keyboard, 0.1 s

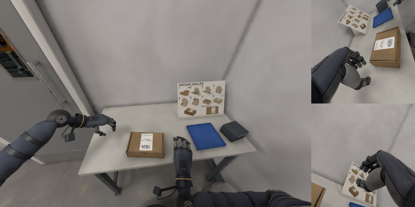R 100 483 273, 4 41 91, 2 -91 41, 26, tips 15 26 124, 21 67 126, 4 67 125, -12 67 121, -27 70 109. L -258 483 341, 14 99 9, -83 17 -53, 36, tips 15 -22 124, 21 -72 126, 4 -72 125, -12 -73 121, -27 -75 109. Base. Camera 1457, 0 64 77, 100 0 0

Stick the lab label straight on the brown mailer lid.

esc
